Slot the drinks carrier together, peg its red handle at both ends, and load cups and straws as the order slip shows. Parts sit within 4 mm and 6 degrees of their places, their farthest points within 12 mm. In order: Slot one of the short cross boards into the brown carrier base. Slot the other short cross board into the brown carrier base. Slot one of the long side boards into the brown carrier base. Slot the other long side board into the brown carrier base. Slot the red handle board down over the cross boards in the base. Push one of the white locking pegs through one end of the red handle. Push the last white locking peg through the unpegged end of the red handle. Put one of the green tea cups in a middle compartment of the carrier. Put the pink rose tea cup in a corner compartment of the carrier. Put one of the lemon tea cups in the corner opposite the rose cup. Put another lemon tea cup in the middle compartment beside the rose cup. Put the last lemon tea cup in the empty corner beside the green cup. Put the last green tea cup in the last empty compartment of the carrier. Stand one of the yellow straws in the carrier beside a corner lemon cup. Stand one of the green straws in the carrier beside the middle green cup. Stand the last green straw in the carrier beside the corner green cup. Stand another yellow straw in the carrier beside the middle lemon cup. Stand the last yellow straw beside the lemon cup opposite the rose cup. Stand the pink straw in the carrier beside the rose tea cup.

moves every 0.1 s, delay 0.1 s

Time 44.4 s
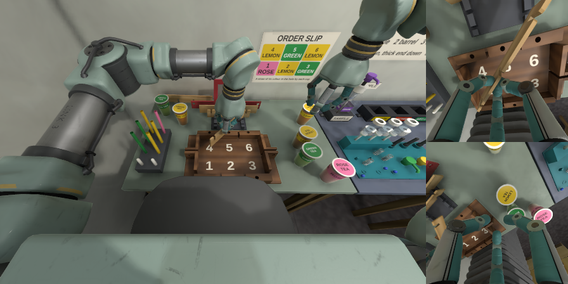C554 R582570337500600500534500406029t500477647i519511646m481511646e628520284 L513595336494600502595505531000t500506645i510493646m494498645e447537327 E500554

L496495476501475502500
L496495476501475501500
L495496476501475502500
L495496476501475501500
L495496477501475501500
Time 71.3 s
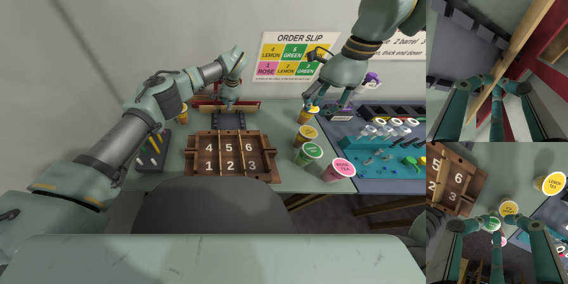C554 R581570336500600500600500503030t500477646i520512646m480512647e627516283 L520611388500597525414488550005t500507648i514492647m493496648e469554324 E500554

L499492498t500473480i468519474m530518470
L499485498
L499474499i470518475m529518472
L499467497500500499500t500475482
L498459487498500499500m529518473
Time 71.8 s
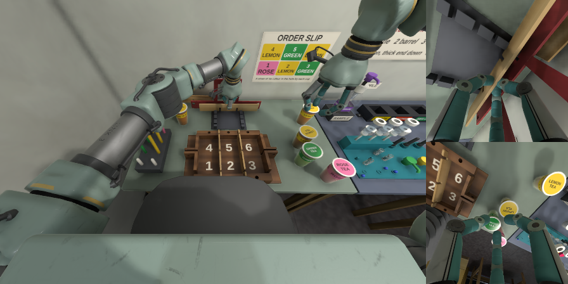C554 R581570336500600500600500503030t500477646i520512646m480512647e627516283 L520606388500597525414488550000t500504646i511493645m495496646e468550324 E500554

L497457474496499500500t500474481i469519474m530519471
L496463456493499500500t500473480i467520472m532519469
L496472443491499500500
L495480435489499500500t500472478i466520470m533520466
L495483433488499500500
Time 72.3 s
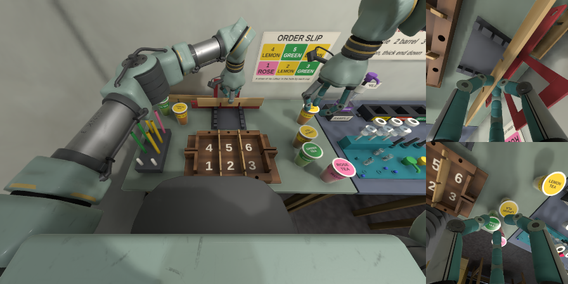C554 R581570336500600500600500503030t500477646i520512646m480512647e627516283 L520593376501598519414491550000t500504646i511493645m495496646e461542326 E500554

L495485434488499500500
L496489437489499500500
L497503449491499500500
L498517464493499500500
L498525480
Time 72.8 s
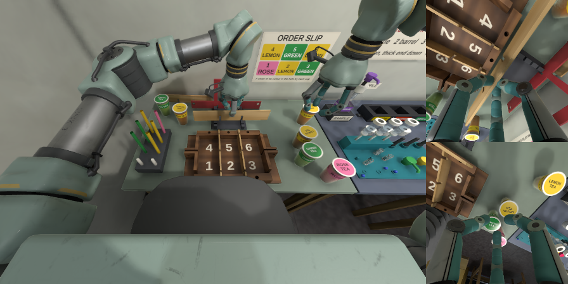C554 R581570336500600500600500503030t500477646i520512646m480512647e627516283 L518588350500600504413498549000t500504646i511493645m495496646e451539327 E500554

L499523491
L499514497
hold
hold
hold
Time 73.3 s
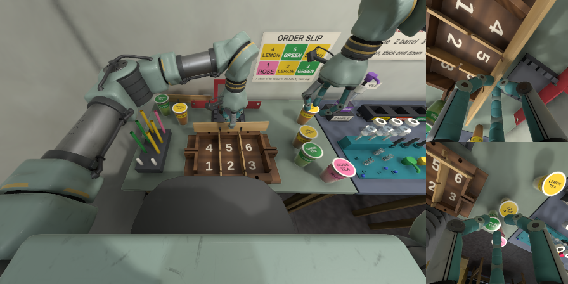C554 R581570336500600500600500503030t500477646i520512646m480512647e627516283 L518596345500600500413500549000t500504646i511493645m495496646e450546327 E500554

hold
hold
hold
L499499500
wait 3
Re499500502 L499501499502500500500e501506500
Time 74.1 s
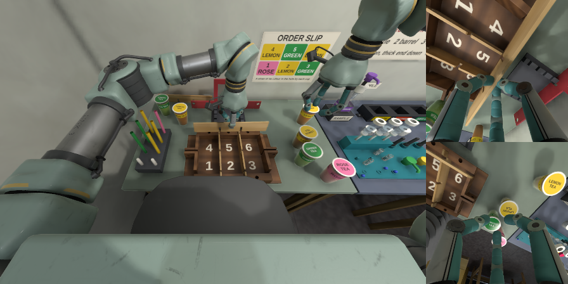C554 R581570336500600500600500503030t500477646i520512646m480512647e627516283 L518596345500600500413500549000t500504646i511493645m495496646e450546327 E500554

L498504500504500500500
L498506500506501500500
L498506501506501500500
L498505500
L499502500502500500500
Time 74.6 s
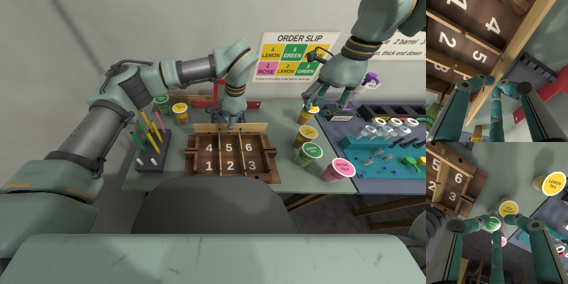C554 R581570336500600500600500503030t500477646i520512646m480512647e627516283 L518598346500600506413497549000t500504646i511493645m495496646e450548327 E500554

hold
L499498499
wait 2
L499499498501500501500
L499501497502499501500
L499503497
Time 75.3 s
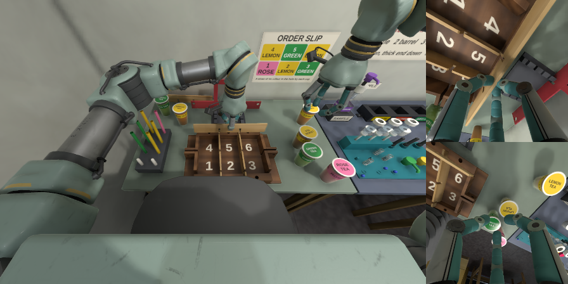C554 R581570336500600500600500503030t500477646i520512646m480512647e627516283 L518599346500600508413496549000t500504646i511493645m495496646e449549327 E500554

L499504497
L498505498499500500500
L499505498498500500500
L499506498497500500500
L499506498497500500500
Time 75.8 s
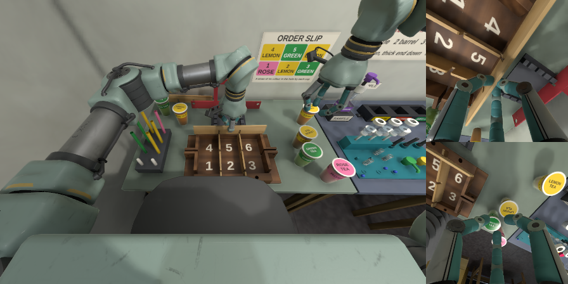C554 R581570336500600500600500503030t500477646i520512646m480512647e627516283 L518601345499600508413495549000t500504646i511493645m495496646e450550327 E500554

L499507498
L500507498
L500508498
L499498499
hold
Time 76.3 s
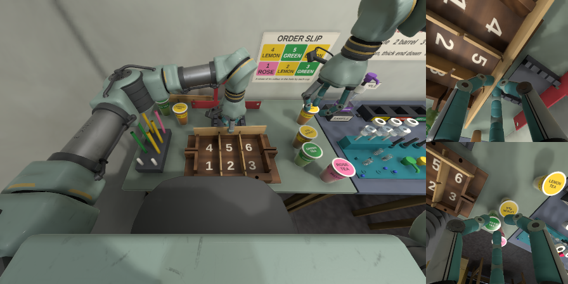C554 R582570337500600500600500503030t500477646i520512646m480512647e627516283 L518603345499600506413497549000t500504645i511493645m495496646e450551327 E500554

hold
hold
hold
hold
hold
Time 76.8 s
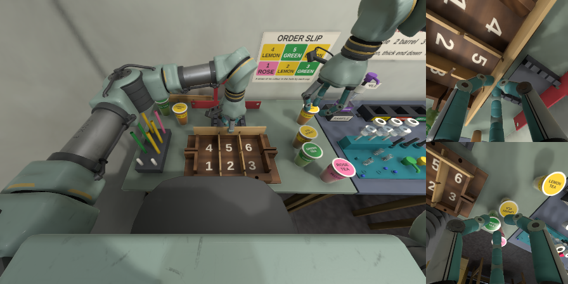C554 R581570336500600500600500503030t500477646i520512646m480512647e627516283 L518602345499600505413496549000t500504645i511493645m495496646e450550327 E500554

hold
L500498498
L499496498
L499496498499500499500
L499498498498500499500
L499501498497500499500
L500503498497500500500
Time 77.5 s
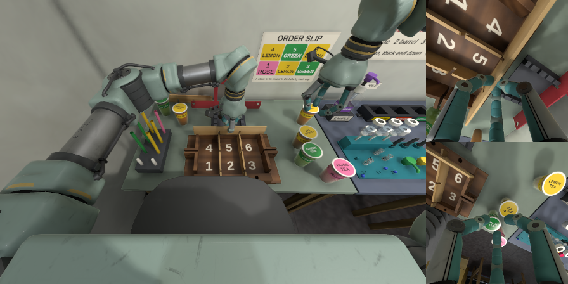C554 R581570336500600500600500503030t500477646i520512646m480512647e627516283 L518602345500600504413498549000t500504645i511493645m495496646e449550327 E500554

L500505498497500500500
L500506498
L500508498
L499499499500500500500
L499497499
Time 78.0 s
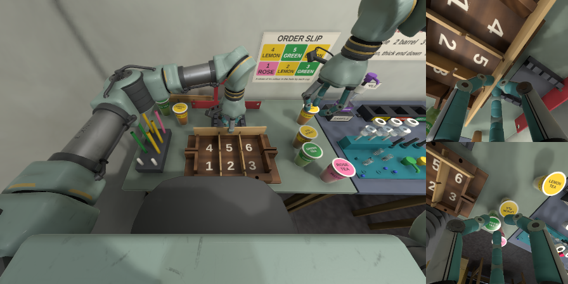C554 R581570337500600500600500503030t500477646i520512646m480512647e627516283 L518603345500600501413499549000t500504645i511493645m495496646e450551327 E500554

hold
L499497498
hold
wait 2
L500497498
L500496498
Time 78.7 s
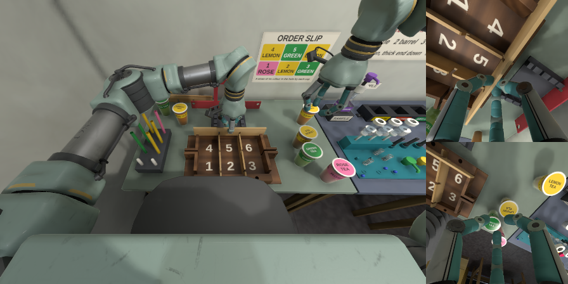C554 R581570336500600500600500503030t500477646i520512646m480512647e627516283 L518603344500600502413499549000t500504645i511493645m495496646e450551327 E500554

L499496498498500499500
L499498498497500499500
L499500499496500498500
L499502498496500498500
L499503498
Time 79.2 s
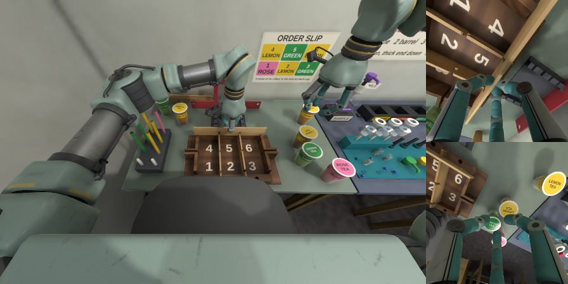C554 R581570336500600500600500503030t500477646i520512646m480512647e627516283 L518602344500600499413501549000t500504645i511493645m495496646e450551327 E500554

L499504498498500499500
L499505498
L499506498
L499507499501500500500
L499499499500500500500
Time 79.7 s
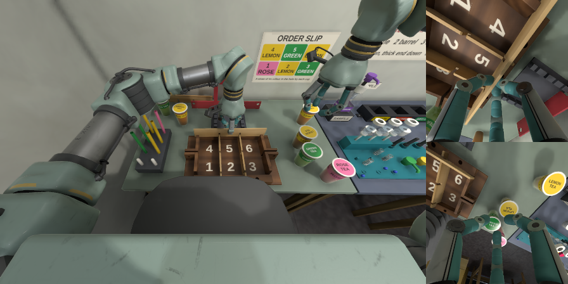C554 R581570336500600500600500503030t500477646i520512646m480512647e627516283 L518604344502600496413504548000t500504645i511493645m495496646e449553327 E500554

hold
hold
hold
hold
hold
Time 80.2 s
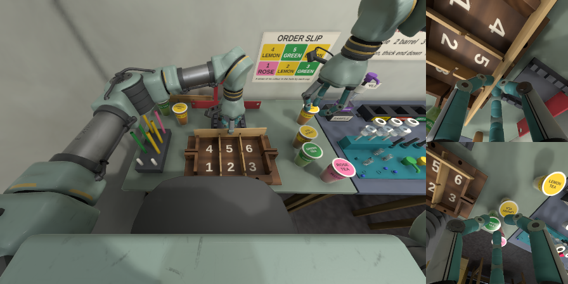C554 R581570336500600500600500503030t500477646i520512646m480512647e627516283 L518604344502600496413503548000t500504645i511493645m495496646e449553327 E500554

L499498499
L499497499
L499495499
L499495498499500501500
L500497496
L500500495498500502500
L500503495
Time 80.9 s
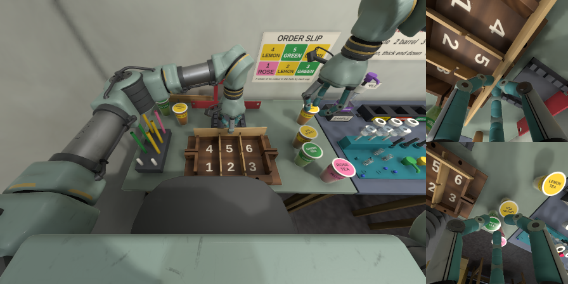C554 R581570336500600500600500503030t500477646i520512646m480512647e627516283 L518603344501600496412503548000t500504645i511493645m495496646e450552327 E500554

L499505497
L499506498500500500500
L499505500502500500500
L499505501503500500500
L499505502503500500500
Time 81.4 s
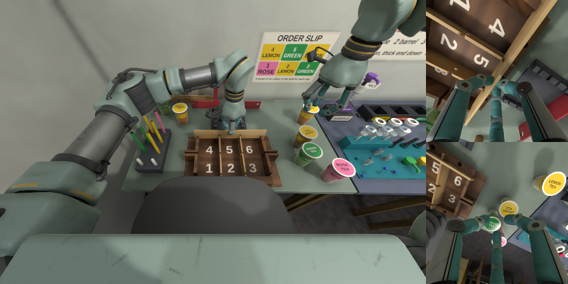C554 R581570336500600500600500503030t500477646i520512646m480512647e627516283 L518605343500600495412502548000t500504645i511493645m495496646e450553327 E500554

L499507502503500500500m532520467
L499507502
L499507501
L499498499500500500500
hold
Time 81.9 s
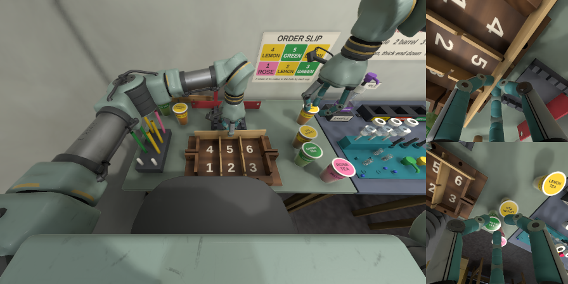C554 R581570337500600500600500503030t500477646i520512646m480512647e627516283 L518607344500600498412501548000t500504645i511493645m495496645e450554327 E500554

hold
hold
hold
hold
L500498501
